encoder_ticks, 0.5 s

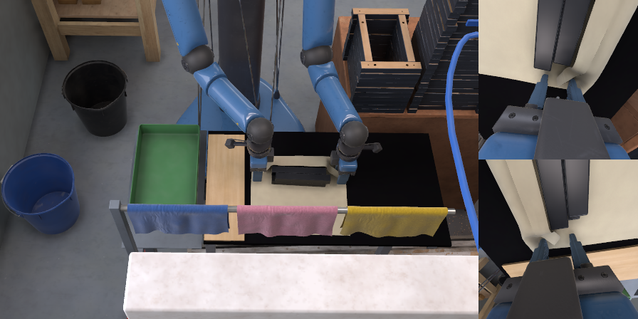R joints -36 17 78 0 -95 -54, 452 54 16, 0 0 -100, 100 0 0, 44. L joints 15 6 93 0 -99 -105, 463 319 19, 0 0 -100, -100 0 0, 40. Torso joints 560. Base. Camera 1361 -18 1542, -53 1 -85, 0 100 1
1639,2239,2940,2048,964,1436,44,2219,2122,3104,2048,918,851,40,560,0,0,2048

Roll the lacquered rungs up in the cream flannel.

1640,2239,2940,2048,963,1434,35,2219,2122,3104,2048,917,851,32,560,0,0,2048
